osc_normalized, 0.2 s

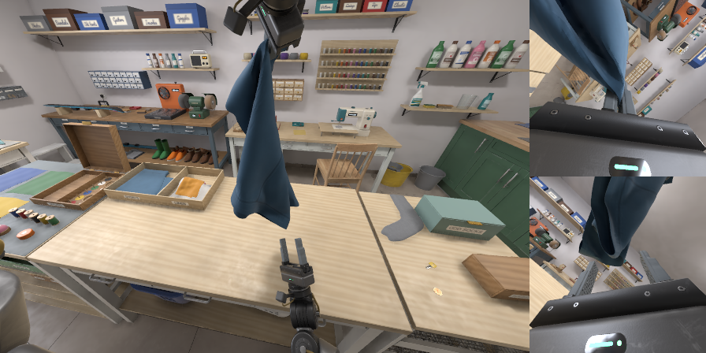R 505 20 1056, 69 33 64, -38 -59 71, 75. L 611 119 1577, 79 26 -56, 37 52 77, 4. Base. Camera 136 20 1571, 80 19 -57, 23 -97 0

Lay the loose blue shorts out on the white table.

[0.059, 0.027, 0.054, 0.000, 0.000, 0.000, -0.31, 0.000, 0.000, 0.000, 0.000, 0.000, 0.000, 1.00, 0.000, 0.000, 0.000]
